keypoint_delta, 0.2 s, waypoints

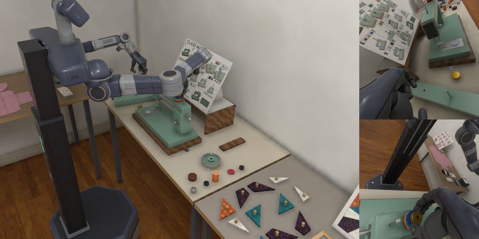R 3 833 1480, -1 100 0, -100 -1 9, 24, tips 15 28 124, 24 66 125, 6 68 125, -10 40 66, -21 39 60. L -248 930 1893, -5 99 -9, -89 0 46, 29, tips 16 -16 107, 16 -78 108, 6 -43 74, -10 -40 66, -21 -39 59. Base. Camera 1879, 0 56 83, 100 -1 0

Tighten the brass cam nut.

R499500498482500492521501509t500505499i499497499m500496499r500500497l501500497 L499499498501500501501500501t499500500i500500500m500500500l500500500 B500500500
